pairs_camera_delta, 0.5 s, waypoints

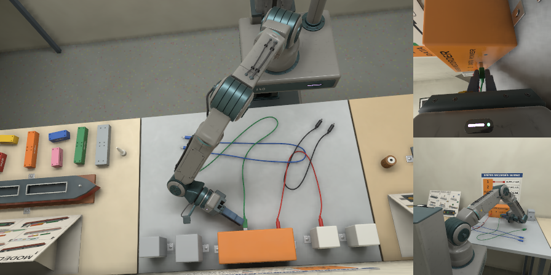R 103 267 1074, 84 54 -6, -14 32 94, 13. Base. Camera 1155, -10 -34 -94

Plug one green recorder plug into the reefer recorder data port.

position x=+0 y=+6 z=-2 rotation rx=+0.1 ry=+0.9 rz=-0.1 grip=-3 | base forward=+0 left=+0 turn_left=+0.0
